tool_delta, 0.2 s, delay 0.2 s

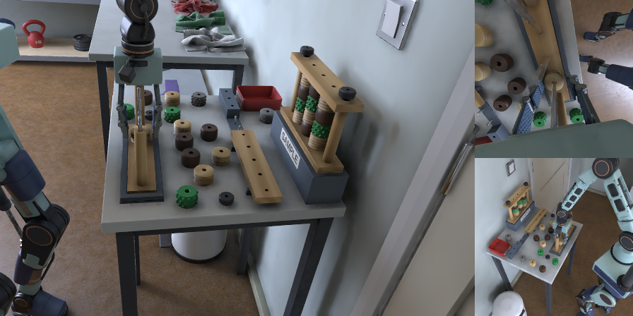R -170 486 791, 0 100 0, -98 0 -21, 54. Camera 541, 6 57 82, 99 -11 0

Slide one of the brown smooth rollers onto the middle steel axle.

R500500472
